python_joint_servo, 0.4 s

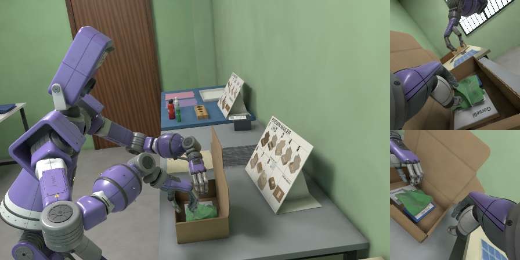R joints 57 69 -40 135 44 -69 49, 449 -217 163, 9 2 -100, 98 19 9, 24, tips 15 27 124, 21 67 126, 4 66 125, -12 67 122. L joints 64 30 -44 84 99 -60 -63, 511 11 87, 4 -42 -91, -9 90 -42, 26, tips 15 -26 124, 21 -68 125, 4 -67 125, -13 -68 122. Torso joints 444. Base. Camera 456 -1231 779, 5 94 -33, 99 -8 -9
right.servo_j([1.001, 1.203, -0.694, 2.351, 0.761, -1.205, 0.847])
right.gripper.move(0.024)
right.move_thumb(0.015, 0.027, 0.124)
right.move_index(0.021, 0.067, 0.126)
right.move_middle(0.004, 0.066, 0.125)
right.move_ring(-0.012, 0.067, 0.122)
left.servo_j([1.119, 0.521, -0.772, 1.461, 1.724, -1.050, -1.098])
left.gripper.move(0.026)
left.move_thumb(0.015, -0.026, 0.124)
left.move_index(0.021, -0.068, 0.125)
left.move_middle(0.004, -0.067, 0.125)
left.move_ring(-0.013, -0.068, 0.122)
torso.move(0.444)
base.move(0.000, 0.000, 0.000)

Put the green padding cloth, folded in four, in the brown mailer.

right.move_index(0.021, 0.066, 0.126)
right.move_middle(0.004, 0.067, 0.125)
left.servo_j([1.098, 0.578, -0.806, 1.609, 1.553, -0.924, -0.820])
left.gripper.move(0.019)
left.move_thumb(0.015, -0.030, 0.124)
left.move_index(0.021, -0.065, 0.125)
left.move_middle(0.004, -0.065, 0.125)
left.move_ring(-0.013, -0.066, 0.122)
